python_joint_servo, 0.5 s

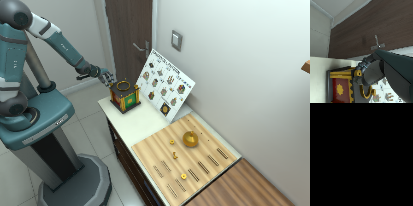R joints -91 23 134 -21 -36, 57 476 165, 35 21 -91, -49 87 1, 19, tips 15 27 124, 25 59 127, 6 63 124. Torso joints 738. Base. Camera 826 -14 943, -43 52 -73, 75 66 3
arm.servo_j([-1.593, 0.395, 2.338, -0.359, -0.630])
arm.gripper.move(0.019)
arm.move_thumb(0.015, 0.027, 0.124)
arm.move_index(0.025, 0.059, 0.127)
arm.move_middle(0.006, 0.063, 0.124)
torso.move(0.738)
base.move(0.000, 0.000, 0.000)

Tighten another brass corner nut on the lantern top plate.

arm.servo_j([-1.572, 0.401, 2.288, -0.241, -0.419])
arm.gripper.move(0.000)
arm.move_thumb(0.018, 0.058, 0.113)
arm.move_index(0.020, 0.039, 0.119)
arm.move_middle(0.006, 0.049, 0.119)
